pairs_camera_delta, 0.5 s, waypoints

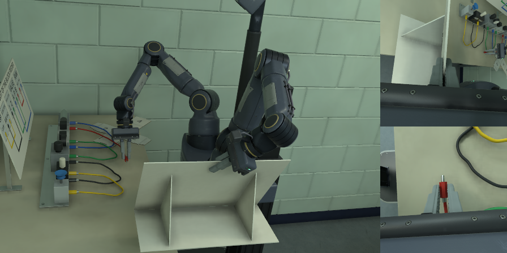R -271 126 1771, 4 100 -1, -95 3 -30, 13. L 67 112 1167, -72 46 52, -13 -83 55, 3. Base. Camera 1788, 10 -90 -42

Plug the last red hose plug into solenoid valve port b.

R: position x=-82 y=-82 z=+42 rotation rx=-4.0 ry=+36.4 rz=+17.1 grip=-13 | L: position x=+1 y=-1 z=+0 rotation rx=+0.3 ry=+0.0 rz=+0.0 grip=-3 | base forward=+0 left=+0 turn_left=+0.0
